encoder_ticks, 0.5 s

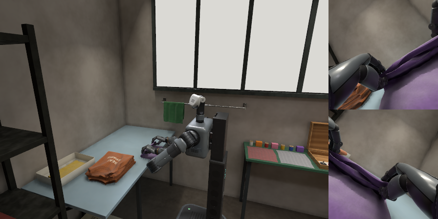R joints -12 26 -19 110 -40 -11 67, 573 -193 848, 71 21 -68, 68 6 73, 2, tips 17 40 122, 25 59 125, 6 58 125, -13 55 121. L joints 43 36 -86 103 -40 -83 111, 564 5 847, 74 0 -68, -68 -6 -73, 4, tips 18 -41 121, 25 -62 124, 6 -61 125, -13 -57 121. Torso joints 599. Base. Camera -263 1351 1680, 40 -88 -26, -91 -42 -1
1917,2346,1837,3294,1593,1926,2811,2,17,40,122,25,59,125,6,58,125,-13,55,121,2540,2458,1074,3217,1599,1102,3305,4,18,-41,121,25,-62,124,6,-61,125,-13,-57,121,599,0,0,2048

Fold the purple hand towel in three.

1958,2488,1763,3359,1711,1771,2827,26,17,27,124,25,68,124,6,68,124,-14,68,121,2535,2473,1105,3274,1683,1111,3249,31,17,-24,123,25,-68,124,6,-68,124,-15,-67,121,599,0,0,2048
